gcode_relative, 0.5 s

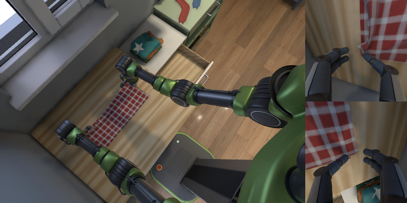R 673 -159 799, 35 0 -94, 94 0 35, 35, tips 0 -27 146, 12 25 147, -12 25 147. L 669 277 799, 35 0 -94, -92 17 -34, 35, tips 0 27 145, 12 -25 147, -12 -25 146. Base. Camera 285 133 1918, 15 -24 -96, -79 -61 3

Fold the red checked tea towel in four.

T1 G91 G1 X-10.7 Y9.5 Z60.2 A0.1 B-10.2 C0.0 S34.4
T2 G91 G1 X-11.0 Y-14.2 Z59.6 A0.0 B-10.2 C0.0 S34.1
T2 M100 (thumb) 0.0 -1.2 0.0
